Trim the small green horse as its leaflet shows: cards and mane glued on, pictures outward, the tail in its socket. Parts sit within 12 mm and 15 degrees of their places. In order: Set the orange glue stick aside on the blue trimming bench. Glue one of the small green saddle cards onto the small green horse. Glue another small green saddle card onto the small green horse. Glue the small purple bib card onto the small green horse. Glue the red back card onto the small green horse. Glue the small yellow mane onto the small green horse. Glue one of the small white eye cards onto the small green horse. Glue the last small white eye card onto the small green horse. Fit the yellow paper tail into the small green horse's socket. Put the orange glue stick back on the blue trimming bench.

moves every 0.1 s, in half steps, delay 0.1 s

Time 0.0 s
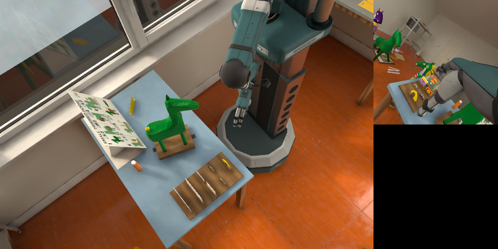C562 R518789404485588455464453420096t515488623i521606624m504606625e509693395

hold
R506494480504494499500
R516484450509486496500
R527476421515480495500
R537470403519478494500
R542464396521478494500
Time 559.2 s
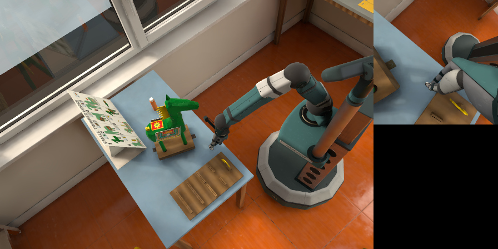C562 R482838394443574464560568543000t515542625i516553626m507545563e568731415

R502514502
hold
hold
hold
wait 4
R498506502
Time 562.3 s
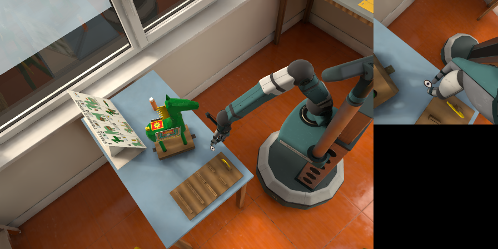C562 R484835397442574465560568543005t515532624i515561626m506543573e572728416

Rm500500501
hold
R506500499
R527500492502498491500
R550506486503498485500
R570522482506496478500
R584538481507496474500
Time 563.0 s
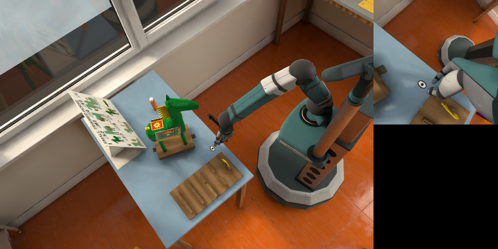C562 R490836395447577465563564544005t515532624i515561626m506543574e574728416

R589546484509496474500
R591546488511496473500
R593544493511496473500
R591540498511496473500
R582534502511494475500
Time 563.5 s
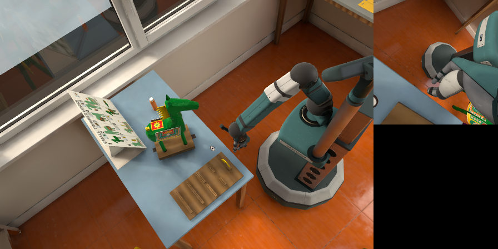C562 R516848391468590471575543551005t515532624i515561626m506543574e574728412

R566526505510496480500
R538514507
hold
R500500502
hold
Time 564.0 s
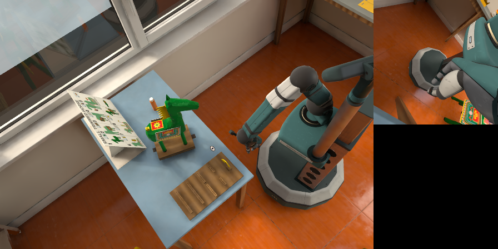C562 R531854392481595476578529555005t515532624i515561626m506543574e574729409

B499500499
B491500490
B476501474
R502500500 B461501458
B452502450
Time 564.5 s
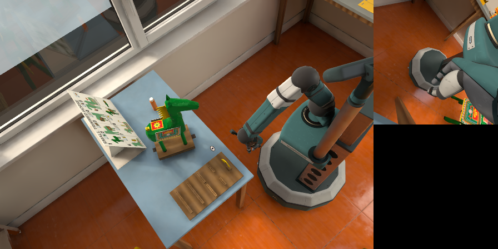C562 R533854392481595477580529552005t515532624i515561626m506543574e577729408

B451502448
B458502455
B471501469
B487500486
B498500492
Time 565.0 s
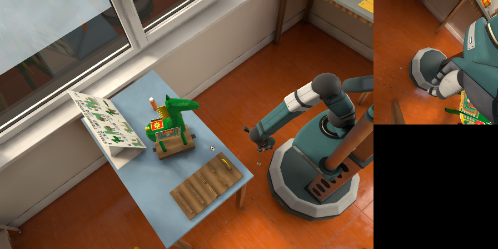C562 R546854391477595480588529538005t515532624i515561626m506543574e592729399

B501500485
B501500472
B500500459
B500500449
R500498502 B500500440
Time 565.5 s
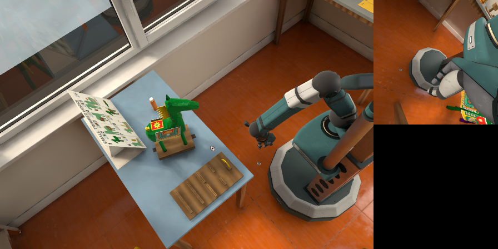C562 R546854398476595482591529531005t515532624i515561626m506543574e593729402

B500500434
R500500502 B500500428
B500500425
B500500423
B500500424
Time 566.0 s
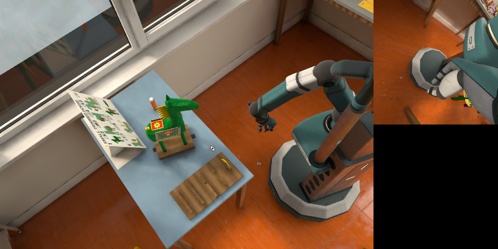C562 R550854422472595489595529507005t515532624i515561626m506543574e596729414

B500500427
B500500431
B500500437
B500500445
B500500455
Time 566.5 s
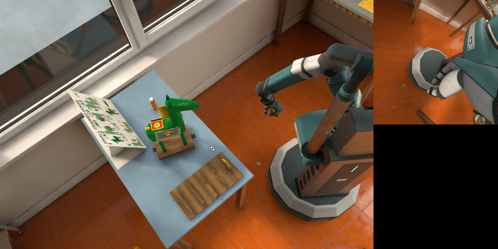C562 R561854445470595497594529481005t515532624i515561626m506543574e603729425

B500500465
R500500498 B500500477
B500500489
hold
R500500498
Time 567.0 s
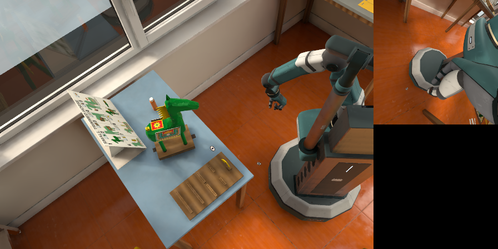C562 R568854454470595501591529470005t515532624i515561626m506543574e607729429

hold
hold
hold
B503500502
B509500506
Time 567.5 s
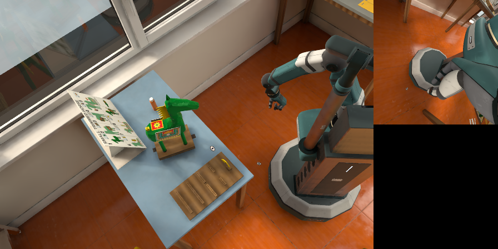C562 R568854454470595501591529470005t515532624i515561626m506543574e607729429

B517500512
B525500517
B532501523
B540501529
R500500500 B547501532
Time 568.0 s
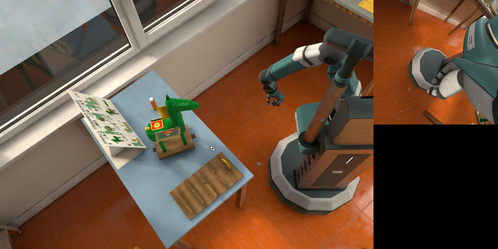C562 R565854462470595499593529476005t515532624i515561626m506543574e606729438

B552502536
R500500500 B557502541
B562502542
B566503545
B568503548
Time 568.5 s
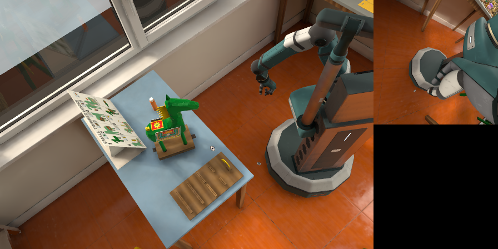C562 R557854481470595494595529490005t515532624i515561626m506543574e601729462

B569503548
B570503548
B570503549
B569503548
B567503546
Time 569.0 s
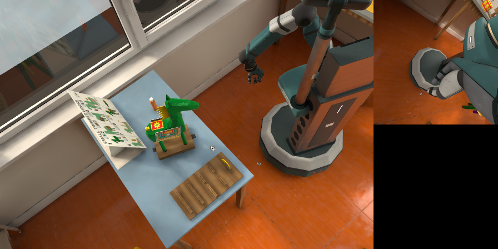C562 R544854500472595489596529506005t515532624i515561626m506543574e590729492

B564503544
B560503541
B556502538
B550502533
B543502530
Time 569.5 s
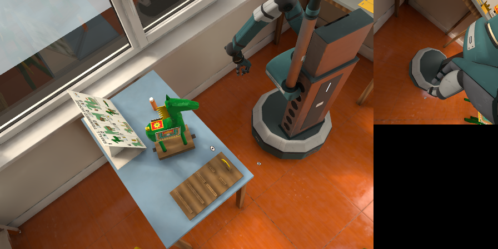C562 R527854518474595484593529523005t515532624i515561626m506543574e575729516

B537501525
B530501519
B522501515
B513501509
B505501504
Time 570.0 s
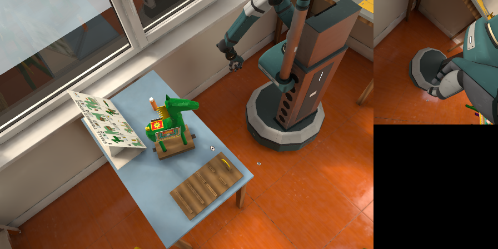C562 R518854525476595482591529530005t515532624i515561626m506543574e565729529

B501501506
R500500500 B500501516
B500501529
B500501540
B500501550
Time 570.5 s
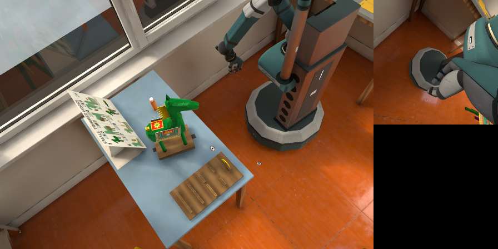C562 R518854520477595481589529536005t515532624i515561626m506543574e564729528

R502500498 B500501558
B499501565
B499501570
B500501575
B500501577
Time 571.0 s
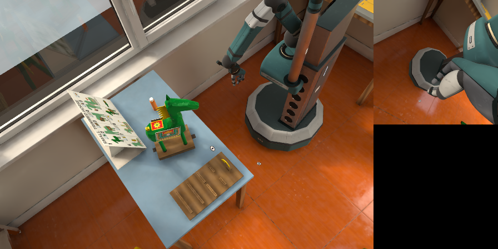C562 R521854498482595476578529556005t515532624i515561626m506543574e564729517

B500501577
B499501575
B499501572
B499501567
B499501561
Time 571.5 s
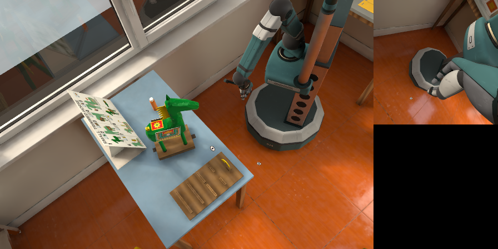C562 R531854473489595472559529576005t515532624i515561626m506543574e567729503

B499501552
B500501542
B500501531
B499501519
R498498502 B499501508
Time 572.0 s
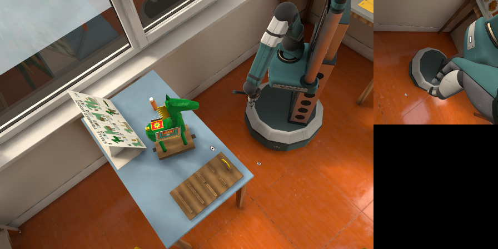C562 R540854461494595471545529584005t515532624i515561626m506543574e571729495

hold
hold
hold
B500500500
R500504500
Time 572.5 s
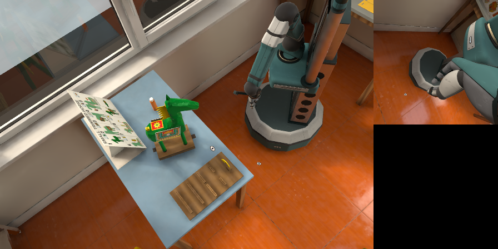C562 R541854460494595470545529585005t515532624i515561626m506543574e572729495

R500510500e500510500
R500518500e502520502
R500526500e502528502
R500534500e500534500
R500542500e500540498
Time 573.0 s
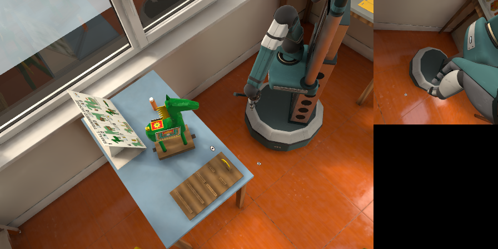C562 R541859460494595470545529585005t515532624i515561626m506543574e572733495

R500548500e497544496
R500550500e495546495
R500544500e498542498
R500540500e500540500
R500538502e500540502
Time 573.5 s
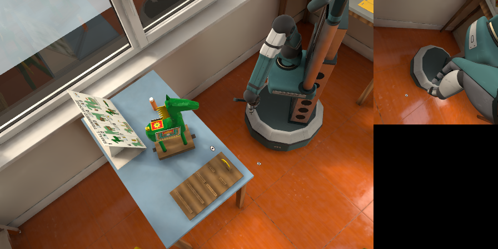C562 R541872460494595470545529585005t515532624i515561626m506543574e571744494

R500540500e500540500
R500542500e500540498
R500540500e500540500
R500536500e502540502
R500538500e500540502
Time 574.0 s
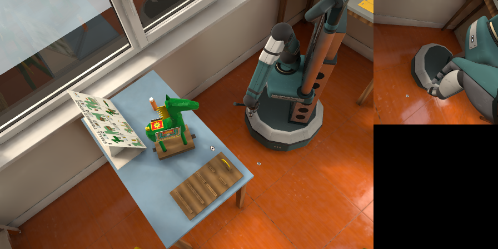C562 R541883460494595470545529585005t515532624i515561626m506543574e571755494

R500540500e500540500
R500540500e500540500
R500542500e500540500
R500540500e500540500
R500538502e500538502
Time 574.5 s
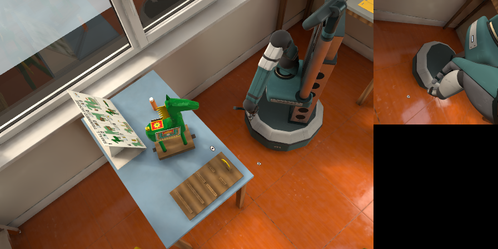C562 R541894460494595470545529585005t515532624i515561626m506543574e571767494

R500540500e500540500
R500540500e500540500
R500540500e500540500
R500538500e500540502
R500542500e500542500
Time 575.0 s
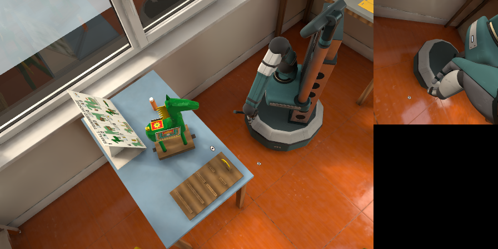C562 R541904460494595470545529585005t515532624i515561626m506543574e571778494

R500540500e500542500
R500538500e500540502
R500540500e500540502
R500542500e500542500
R500542500e500542500
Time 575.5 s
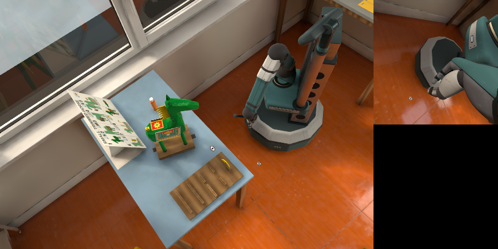C562 R541916460494595470545529585005t515532624i515561626m506543574e571789494

R500542500e500542500
R500540500e500540502
R500534502e503538504
R500526502e506534507
R500518500e503524505
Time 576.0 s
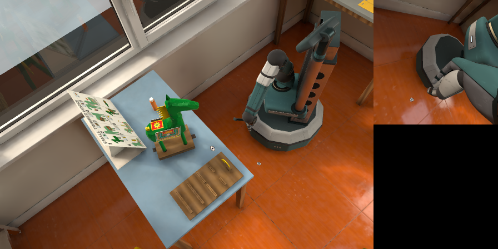C562 R541927460494595470545529585005t515532624i515561626m506543574e571800494

hold
R500502500
hold
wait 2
Rt500499500i500503500
Rt500490502i499513502
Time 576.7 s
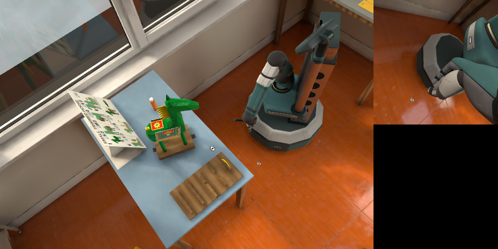C562 R541928460494595470545529585005t515532624i515561626m506543574e572803495

Rt500474502i499529502
Rt500462500i499536499
Rt501467497i501531496
Rt501478496i501518496
hold
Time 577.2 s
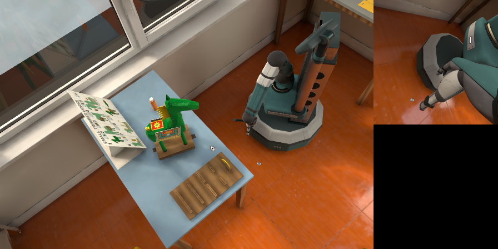C562 R541928460494595470545529585063t515494625i515601625m506543574e572803495

Rt500496499
hold
hold
R499530474504496497500t500504501i500493501
R499560445507492496500t500511501i500483499
R503584432511490494500t500512501i500484497
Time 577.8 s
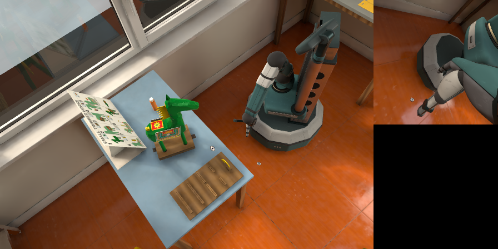C562 R541931458495596471544528585070t516489623i515603624m506543574e570805492

R507594433511490494500t500512499i500486489
R514606438511490496500t500510493i501488484
R521608445509490496500t500512486i501489487
R525610454509488496500t500511484i501490493
R531612461509488496500t500512488i500497498
